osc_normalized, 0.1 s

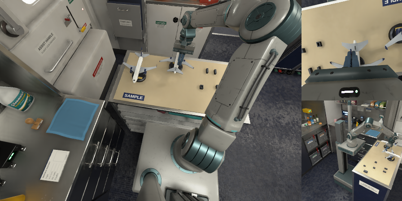R 548 90 143, -25 2 -97, 8 100 0, 2. Base. Camera -14 162 689, 45 9 -89, 19 -98 0

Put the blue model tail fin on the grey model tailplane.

[-0.014, 0.011, -0.007, 0.000, 0.000, 0.000, 1.00, 0.000, 0.000, 0.000]
